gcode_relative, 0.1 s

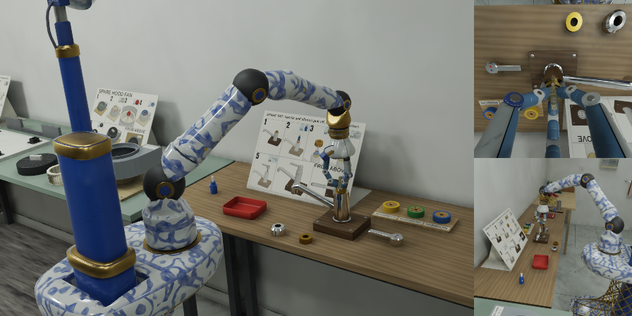R 561 -226 937, 0 -1 -100, 46 89 0, 12, tips 0 -14 146, 13 7 146, -12 7 146. Camera -853 -1123 1659, 68 64 -35, 66 -75 -9

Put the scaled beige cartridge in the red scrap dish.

G91 G1 X0.0 Y-0.1 Z6.2 A0.0 B0.0 C0.0 S0.0
